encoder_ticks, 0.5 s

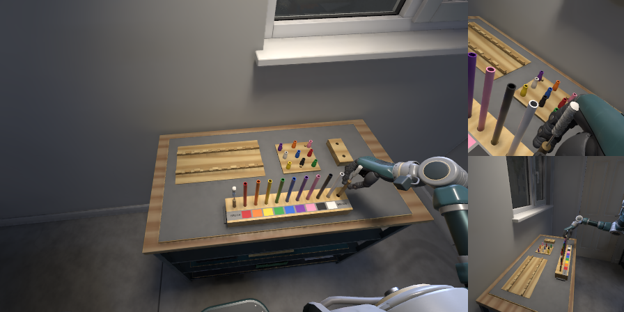R joints -21 46 33 97 84 -68 -28, 397 -434 141, 2 29 -96, 97 21 8, 3, tips 15 36 124, 23 53 125, 6 56 125, -10 42 58, -22 41 52. Torso joints 822. Base. Head -10 52. Camera 125 -19 716, 61 -10 -79, -17 -98 0
1806,2574,2420,3155,3001,1272,1725,3,15,36,124,23,53,125,6,56,125,-10,42,58,-22,41,52,822,0,0,2048,1933,2640

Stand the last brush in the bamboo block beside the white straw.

1820,2567,2407,3120,3034,1262,1653,0,14,42,123,23,51,125,6,53,124,-11,42,58,-22,41,53,822,0,0,2048,1934,2640
